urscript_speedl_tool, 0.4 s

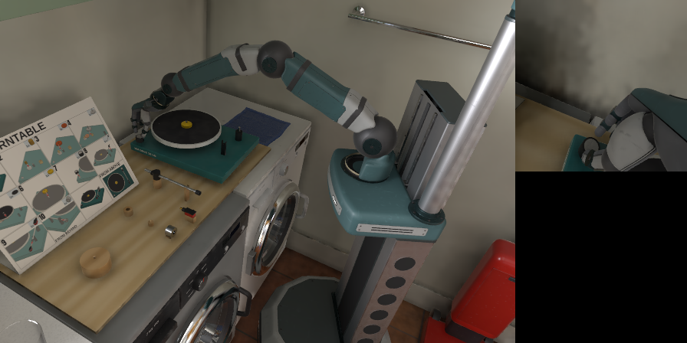R -342 732 1142, -15 97 -19, -77 0 64, 13, tips 15 27 124, 15 66 126, 6 44 74. Base. Camera 1678, 6 60 80, 100 -9 0

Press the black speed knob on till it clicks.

speedl(in_tool([0.000, 0.000, 0.000, 0.00, 0.00, 0.00]), a=5)
rq_move(248)
set_thumb([0.000, 0.012, 0.000])
set_index([0.003, -0.017, 0.000])
set_middle([0.000, 0.000, 0.000])
set_base([0.000, 0.000, 0.000])
